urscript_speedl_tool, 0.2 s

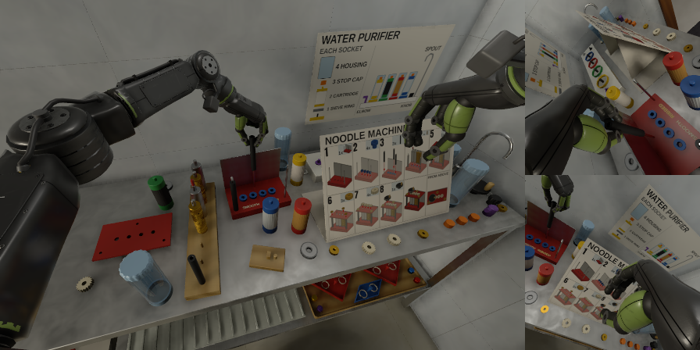R 269 228 308, 0 100 0, -15 0 99, 22, tips 15 28 124, 24 65 125, 6 66 125, -10 40 66, -21 39 60. L -30 370 526, 0 100 6, -99 0 -15, 7, tips 15 -35 124, 24 -58 126, 6 -56 124, -10 -43 56, -22 -42 51. Base. Head 2 43. Camera 1402, 0 69 72, 100 0 0

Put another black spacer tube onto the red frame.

speedl(in_tool([0.001, 0.002, 0.000, 0.00, 0.00, 0.00]), a=5) # right
rq_move(196) # right
set_thumb([0.000, 0.000, 0.000]) # right
set_index([0.000, 0.000, 0.000]) # right
set_middle([0.000, 0.000, 0.000]) # right
set_ring([0.000, 0.000, 0.000]) # right
set_little([0.000, 0.000, 0.000]) # right
speedl(in_tool([0.008, 0.000, 0.177, 0.00, 0.00, 0.00]), a=5) # left
rq_move(255) # left
set_thumb([0.000, 0.000, 0.000]) # left
set_index([0.000, 0.000, 0.000]) # left
set_middle([0.000, 0.000, 0.000]) # left
set_ring([0.000, 0.000, 0.000]) # left
set_little([0.000, 0.000, 0.000]) # left
set_base([0.000, 0.000, 0.00])
set_head([0.00, 0.00])
